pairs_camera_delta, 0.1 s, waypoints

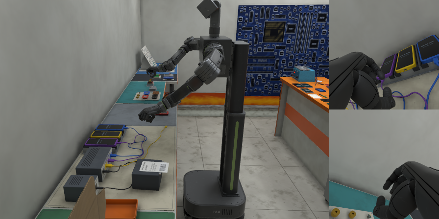R -125 -270 2151, -49 72 50, -72 -65 23, 7, tips 15 25 91, 15 53 92, 6 37 62, -8 34 55, -18 33 50. L -113 68 1470, -41 86 31, 86 25 45, 9, tips 14 -24 90, 15 -55 92, 5 -37 62, -8 -33 55, -18 -33 50. Base. Camera 681, -1 -94 -34

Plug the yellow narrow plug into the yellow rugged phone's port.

R: position x=+0 y=+0 z=+1 rotation rx=-0.6 ry=+0.5 rz=-0.2 grip=+1 thumb thumb_x=+0 thumb_y=+0 thumb_z=+0 index index_x=-1 index_y=+1 index_z=+0 middle middle_x=+0 middle_y=+0 middle_z=+0 little little_x=+0 little_y=+0 little_z=+0 | L: position x=+41 y=+2 z=+63 rotation rx=-2.9 ry=+14.8 rz=+3.3 grip=+1 thumb thumb_x=+1 thumb_y=+0 thumb_z=+0 index index_x=+0 index_y=+0 index_z=+0 middle middle_x=+0 middle_y=+0 middle_z=-1 ring ring_x=+0 ring_y=+0 ring_z=+0 little little_x=+0 little_y=+0 little_z=+0
